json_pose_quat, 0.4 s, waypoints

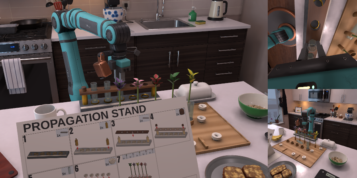R 397 179 104, 0 0 -100, 89 45 0, 27. Camera 1488 79 582, -90 14 -42, 15 99 -1
{"arm": {"position": [0.397, 0.179, 0.104], "rotation": [0.001, -0.524, -0.852, 0.000], "gripper": 0.027}}

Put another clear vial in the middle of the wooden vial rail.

{"arm": {"position": [0.397, 0.179, 0.103], "rotation": [0.002, -0.524, -0.851, 0.001], "gripper": 0.040}}
